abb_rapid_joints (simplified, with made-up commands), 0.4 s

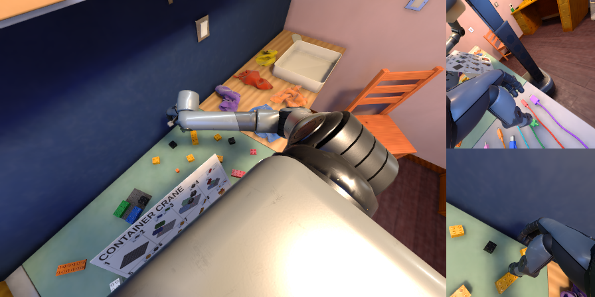R joints 22 47 -43 103 24 -58 47, 596 -202 145, -1 2 -100, 100 10 -1, 55, tips 17 11 124, 27 83 125, 6 82 125, -13 40 67. L joints -58 50 33 92 97 -95 -140, 17 580 106, -1 0 -100, 12 99 0, 50, tips 17 -13 124, 27 -80 125, 6 -80 124, -13 -40 67. Torso joints 779. Base. Camera 100 -45 737, 38 -34 -86, -66 -75 0
T_ROB_R: MoveAbsJ [22.0,47.1,-42.8,102.5,24.4,-57.7,47.0], v10, fine, tool0;
T_ROB_R: g_MoveTo 54.9;
T_ROB_R: Set_thumb [17.1,11.0,123.7];
T_ROB_R: Set_index [26.8,82.6,124.7];
T_ROB_R: Set_middle [5.6,82.2,124.6];
T_ROB_R: Set_ring [-13.1,40.3,66.9];
T_ROB_L: MoveAbsJ [-58.2,49.9,33.3,92.0,97.1,-95.4,-139.6], v10, fine, tool0;
T_ROB_L: g_MoveTo 50.2;
T_ROB_L: Set_thumb [17.1,-13.2,123.7];
T_ROB_L: Set_index [26.5,-79.6,124.7];
T_ROB_L: Set_middle [5.6,-80.2,124.4];
T_ROB_L: Set_ring [-13.1,-40.1,66.5];
Set_torso [778.5];
Set_base [0.0,0.0,0.0];

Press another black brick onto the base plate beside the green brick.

T_ROB_R: MoveAbsJ [25.8,35.1,-49.2,87.0,17.3,-51.2,48.5], v300, fine, tool0;
T_ROB_R: g_MoveTo 55.2;
T_ROB_R: Set_thumb [17.2,10.5,123.8];
T_ROB_R: Set_index [26.9,82.1,124.8];
T_ROB_R: Set_middle [5.6,82.4,124.6];
T_ROB_R: Set_ring [-13.1,40.3,67.3];
T_ROB_L: MoveAbsJ [-58.2,49.8,33.3,92.0,97.1,-95.3,-139.6], v10, fine, tool0;
T_ROB_L: Set_thumb [17.2,-13.3,123.7];
T_ROB_L: Set_index [26.7,-80.3,124.7];
T_ROB_L: Set_middle [5.6,-80.3,124.3];
T_ROB_L: Set_ring [-13.1,-40.1,66.6];
